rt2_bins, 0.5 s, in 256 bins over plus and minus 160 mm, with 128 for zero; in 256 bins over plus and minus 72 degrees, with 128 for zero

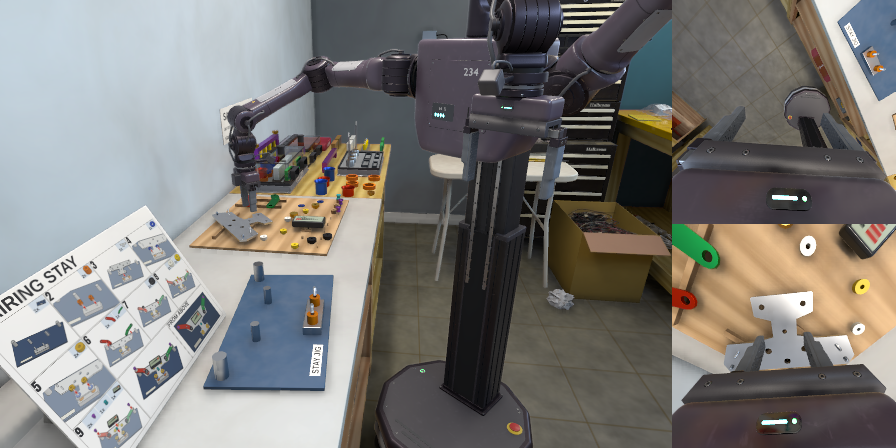R 357 -615 941, 0 0 -100, 16 99 0, 56. L 460 302 1248, 0 0 -100, 0 -100 0, 110. Base. Camera 1055 595 1441, -61 -69 -39, -74 67 -2

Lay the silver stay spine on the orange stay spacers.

0 130 128 103 128 128 128 126 128 128 128 128 128 128 0 128 128 128
